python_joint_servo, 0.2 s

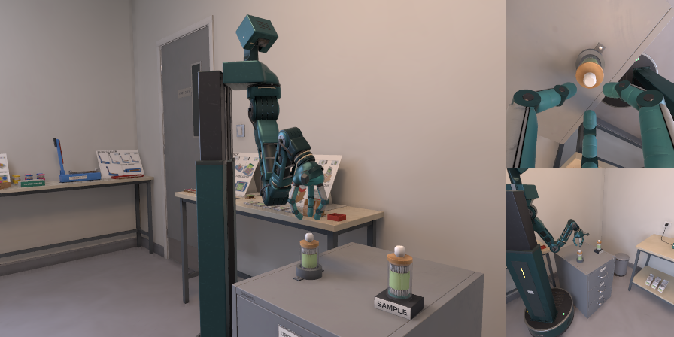R joints 68 18 128 21 -110 163, 257 -329 192, 1 1 -100, -81 59 0, 40, tips 0 -28 153, 25 14 152, -25 14 152. Torso joints 614. Base. Camera 265 -1418 422, -16 98 -8, 99 16 -2
arm.servo_j([1.179, 0.312, 2.242, 0.368, -1.912, 2.840])
arm.gripper.move(0.040)
arm.move_thumb(0.000, -0.028, 0.153)
arm.move_index(0.025, 0.014, 0.152)
arm.move_middle(-0.025, 0.014, 0.152)
torso.move(0.614)
base.move(0.000, 0.000, 0.000)

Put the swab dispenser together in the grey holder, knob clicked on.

finish()
